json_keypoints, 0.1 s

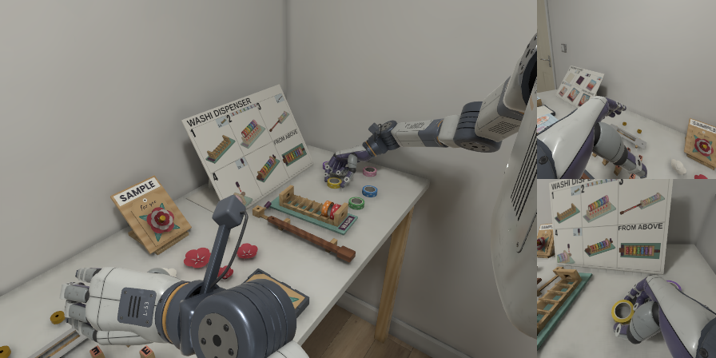R 471 -587 14, 18 66 -73, 96 -26 -1, 26, tips 16 18 125, 15 75 126, 6 43 74, -10 40 66, -21 39 60. L 539 171 254, 61 -50 -61, -77 -57 -30, 96, tips 15 12 123, 21 -106 124, 4 -106 125, -13 -107 122, -28 -104 102. Base. Camera 221 396 597, 39 -78 -50, -90 -43 -3
{"right": {"points": [450.1, -665.7, 101.9, 449.0, -580.9, 13.9, 493.5, -593.0, 13.7], "thumb": [15.6, 18.2, 124.6], "index": [15.3, 75.0, 125.8], "middle": [6.4, 43.4, 73.8], "ring": [-9.6, 40.1, 66.3], "little": [-21.1, 39.2, 59.8]}, "left": {"points": [465.8, 231.1, 327.3, 494.7, 138.0, 236.3, 583.7, 203.6, 271.5], "thumb": [15.1, 12.0, 123.1], "index": [21.1, -105.6, 124.2], "middle": [4.0, -106.2, 125.3], "ring": [-12.6, -106.9, 121.5], "little": [-28.2, -104.4, 102.2]}, "base": [0.0, 0.0, 0.000]}

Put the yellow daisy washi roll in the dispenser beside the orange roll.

{"right": {"points": [449.6, -665.7, 103.9, 455.7, -582.9, 16.0, 484.6, -590.8, 15.7], "thumb": [15.6, 26.2, 122.6], "index": [16.3, 66.0, 123.8], "middle": [6.4, 43.4, 70.8], "ring": [-9.6, 40.1, 63.3], "little": [-21.1, 39.2, 57.8]}, "left": {"points": [466.1, 230.7, 327.3, 495.0, 137.7, 236.4, 584.0, 203.2, 271.6]}}
